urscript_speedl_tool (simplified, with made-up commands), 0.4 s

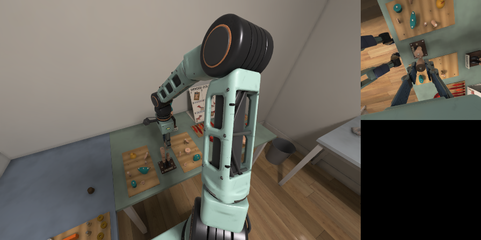R -73 561 473, 1 100 1, -42 -1 91, 26. Base. Camera 766, 0 64 77, 100 0 0

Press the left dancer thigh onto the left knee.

speedl(in_tool([0.000, 0.000, 0.083, -0.01, 0.02, 0.00]), a=5)
rq_move(255)
set_base([0.000, 0.000, 0.000])
